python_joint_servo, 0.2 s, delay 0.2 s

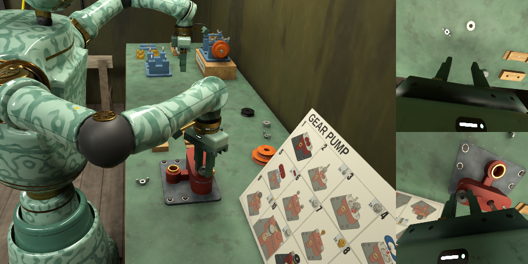R joints 104 46 -95 101 -121 106 -19, 513 -227 82, 0 -1 -100, -64 77 0, 26. L joints 139 60 -124 108 140 -103 75, 466 332 162, -1 0 -100, 4 -100 0, 46. Torso joints 270. Base. Camera 438 -941 607, 7 86 -50, 100 -5 4
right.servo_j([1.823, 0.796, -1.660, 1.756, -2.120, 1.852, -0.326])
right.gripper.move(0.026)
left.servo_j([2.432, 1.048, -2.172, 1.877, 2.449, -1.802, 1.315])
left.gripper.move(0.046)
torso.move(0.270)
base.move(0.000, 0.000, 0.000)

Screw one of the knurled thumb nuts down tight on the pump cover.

right.servo_j([1.734, 0.797, -1.541, 1.756, -2.215, 1.941, 0.548])
right.gripper.move(0.000)
